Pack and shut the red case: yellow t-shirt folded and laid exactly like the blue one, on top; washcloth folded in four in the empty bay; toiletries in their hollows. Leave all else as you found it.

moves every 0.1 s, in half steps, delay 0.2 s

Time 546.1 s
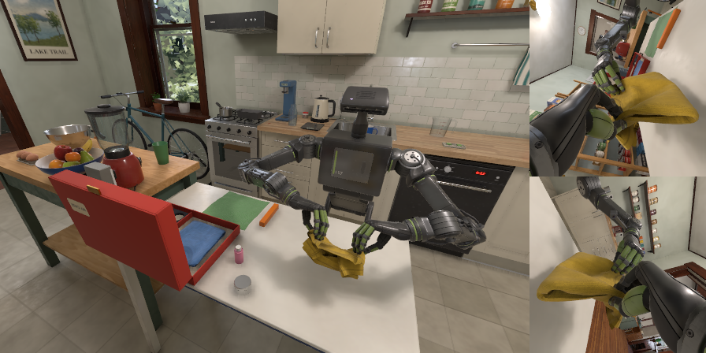C527 R546624399515573433588460476001t516536624i522553626m502551626r488548622l472549609e487615501 L574622384437573474571541442001t517463624i522446627m509447626r487452622l472451609e676631414

R499452502e500458500 L502454501e498460499
R501446503e501454498 L502446501e496454498
R501450503e501454498 L499448502e498454499
R501454503e500456500 L499454502e500456500
R501456503e500458500 L501456503e500458500
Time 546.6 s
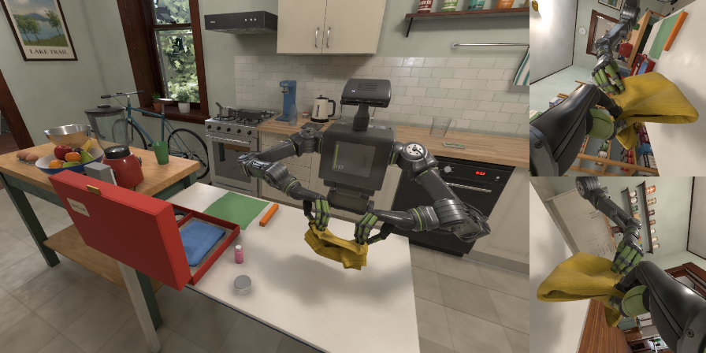C527 R546613398515573433588460476001t516536624i522553626m502551626r488548622l472549609e487606501 L574612384437573473571541442001t517463624i522446627m509447626r487452622l472451609e676623414

R501458503e500460500 L501458503e500460500
R501470503e502466501 L501468503e501466503
R499486502e502482501 Le500482504
hold
R501498503
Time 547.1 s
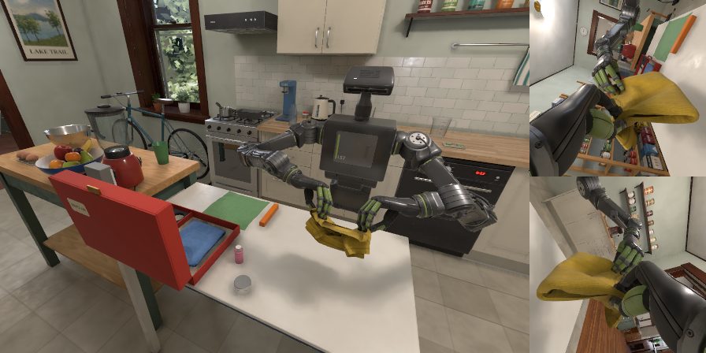C527 R546604399515573433588460476001t516536624i522553626m502551626r488548622l472549609e487595501 L574602384437573473571541442001t517463624i522446627m509447626r487452622l472451609e676611414

hold
L501494503
hold
hold
hold
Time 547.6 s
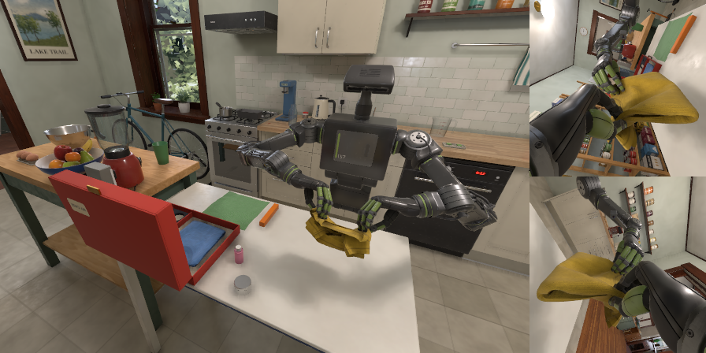C527 R546604399515573433588460476001t516536624i522553626m502551626r488548622l472549609e487594501 L574602384437573473571541442001t517463624i522446627m509447626r487452622l472451609e676611414

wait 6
B500498500
B501492500
B502483501
B503474501
B504466502
B505459502
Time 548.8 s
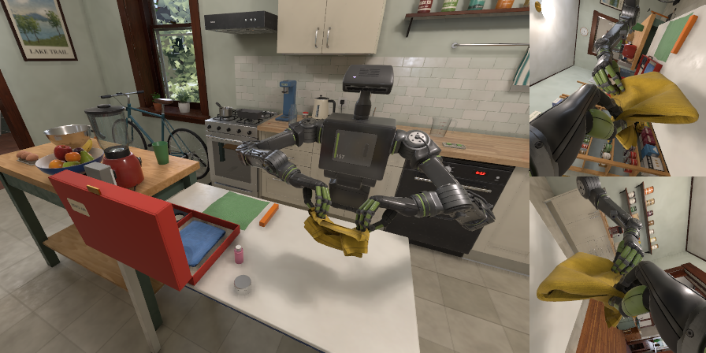C527 R544604399514573433589460476001t516536624i522553626m502551626r488548622l472549609e484594502 L572602385436573474571541443001t517463624i522446627m509447626r487452622l472451609e673611415

B505452502
B506447502
B506442503
B507439503
B507436503
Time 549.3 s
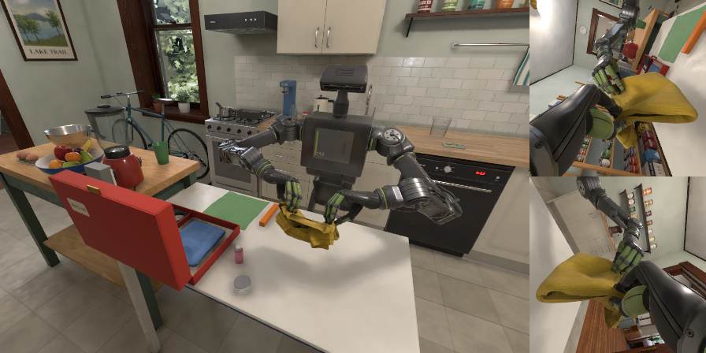C527 R522604407515573433589460476001t516536624i522553626m502551626r488548622l472549609e462594509 L550602393437573473571541443001t517463624i522446627m509447626r487452622l472451609e652611424

B508434503
B508433503
B507434503
B507436503
B507439503
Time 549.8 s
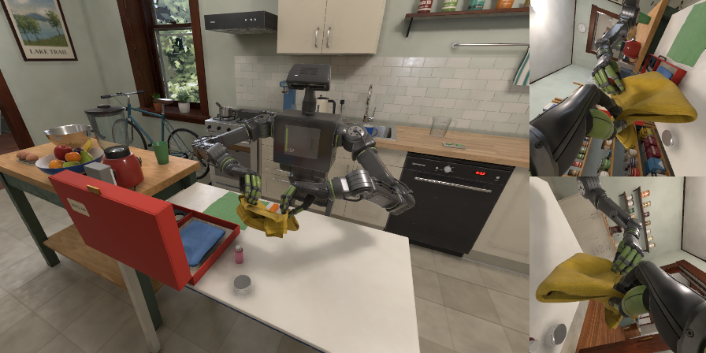C527 R490604418516573433589460478001t516536624i522553626m502551626r488548622l472549609e429594519 L518602404437573472572541444001t517463624i522446627m509447626r487452622l472451609e620611436

B506443502
B506447502
B505453502
B505459502
B504467502
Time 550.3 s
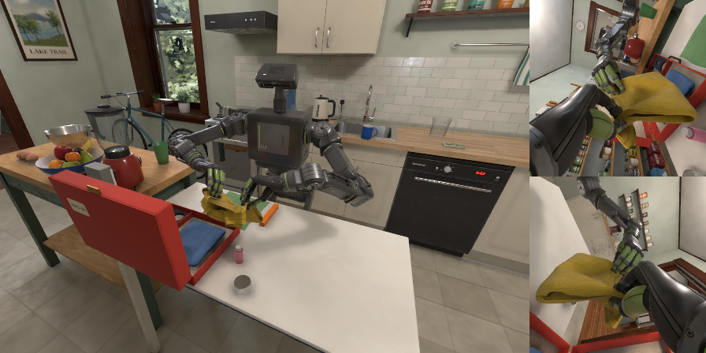C527 R460604428517573434589460478001t516536624i522553626m502551627r488548622l472549609e398594529 L488602415438573472573540444001t517463624i522446626m509447626r487452622l472451609e590611448

B503475502
B502483501
B501491500
hold
hold
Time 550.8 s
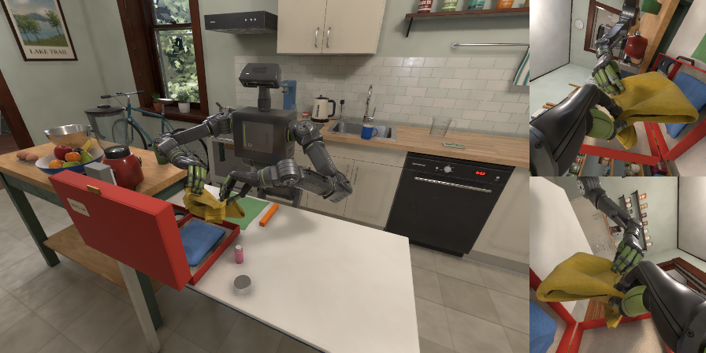C527 R445604433517573434589460479001t516536624i522553626m502551627r488548622l472549609e382594533 L473602420438573471573540445001t517463624i522446626m509447626r487452622l472451609e575611453

hold
hold
hold
R480506511 L480506511
R464514517 L463514519
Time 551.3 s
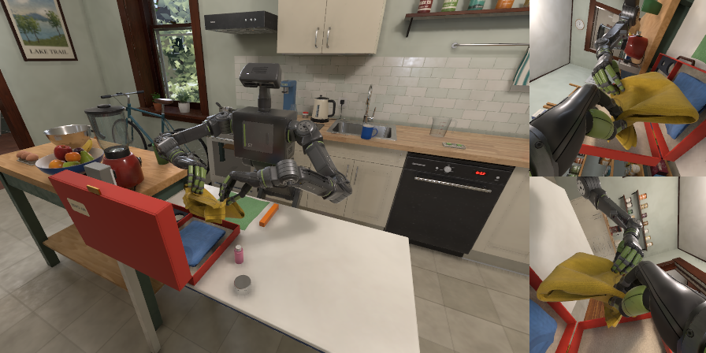C527 R445604433517573434589460479001t516536624i522553626m502551627r488548622l472549609e382594533 L473602420438573471573541445001t517463624i522446626m509447626r487452622l472451609e574611454

R456518520 L455518524
R456518520 L457518523
R456518520 L458518521
R456520520 L458518521
R457518518 L458518521
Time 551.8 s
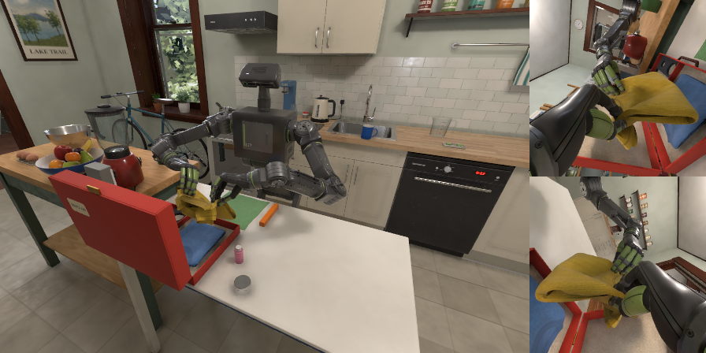C527 R436608437517573434589460479001t516536624i522553626m502551627r488548622l472549609e380597540 L464606424438573471573541445001t517463624i522446626m509447626r487452622l472451609e569613453

R457518518 L458518521500498500500
R459518519e495506526 L458518521
R462520518e496504524 L463518521
R475524511e500510515 L477524512
R492530503e503512503 L494530504
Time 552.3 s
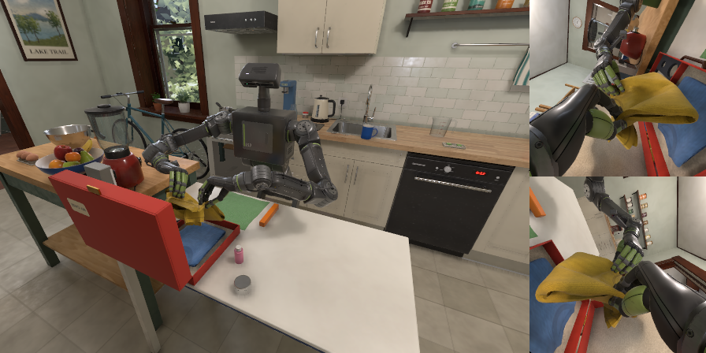C527 R424614442517573434589460479001t516536624i522553626m502551627r488548622l472549609e378600548 L452612429438573471574540446001t517463624i522446626m509447626r487452622l472451609e561616453

R503532499 L503532499
R503530497500500500500 L504532500
R503532499 L503532499
R502530501 L502530501
R502516501 L502516501
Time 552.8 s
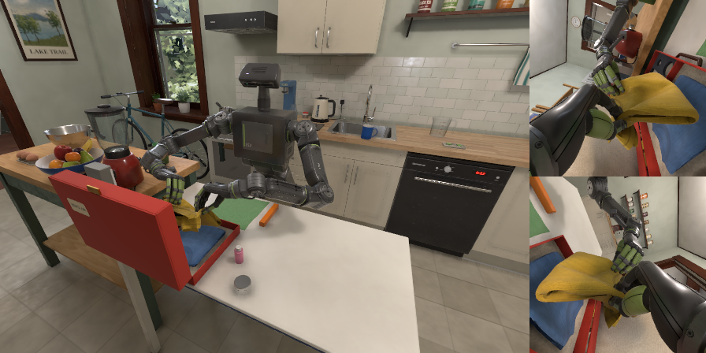C527 R421622443518573434589460479001t516536624i522553626m502551627r488548622l472549609e379603550 L449620430438573471574540446001t517463624i522446626m509447626r487452622l472451609e559620456

R502504501
L502498501
hold
hold
hold
